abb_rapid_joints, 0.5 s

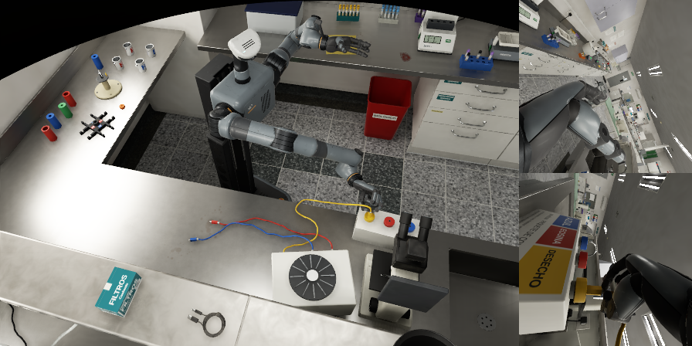R joints 100 15 -122 58 -150 79 -115, 763 -131 179, 45 -85 -28, 85 31 43, 0, tips 15 38 107, 24 54 111, 6 45 63, -14 43 56. L joints -27 70 78 144 -116 63 -32, 412 315 543, 88 -45 18, -48 -85 24, 96, tips 17 13 122, 29 -106 123, 6 -107 125, -18 -107 121. Torso joints 743. Base. Camera 888 -935 1520, -38 44 -82, 81 58 -7
T_ROB_R: MoveAbsJ [100.3,15.4,-121.9,57.6,-150.0,78.6,-114.8], vmax, fine, tool0;
T_ROB_R: g_MoveTo 0.0;
T_ROB_R: Set_thumb [14.6,38.2,107.1];
T_ROB_R: Set_index [24.5,53.8,110.8];
T_ROB_R: Set_middle [5.6,45.0,63.3];
T_ROB_R: Set_ring [-13.6,43.3,56.1];
T_ROB_L: MoveAbsJ [-27.0,69.6,78.0,143.8,-116.4,63.0,-32.0], vmax, fine, tool0;
T_ROB_L: g_MoveTo 96.0;
T_ROB_L: Set_thumb [16.8,12.6,122.0];
T_ROB_L: Set_index [29.1,-106.0,123.5];
T_ROB_L: Set_middle [5.6,-106.9,124.6];
T_ROB_L: Set_ring [-18.0,-107.0,121.0];
Set_torso [742.8];
Set_base [0.0,0.0,0.0];

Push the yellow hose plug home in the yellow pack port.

T_ROB_R: MoveAbsJ [99.1,14.8,-122.4,57.8,-149.9,78.8,-113.9], vmax, fine, tool0;
T_ROB_R: Set_thumb [19.6,51.2,99.1];
T_ROB_R: Set_index [22.5,31.8,94.8];
T_ROB_R: Set_middle [5.6,45.0,63.2];
T_ROB_R: Set_ring [-13.4,43.3,56.1];
T_ROB_L: MoveAbsJ [-26.8,70.5,77.8,143.6,-116.7,63.2,-31.4], vmax, fine, tool0;
Set_torso [741.8];
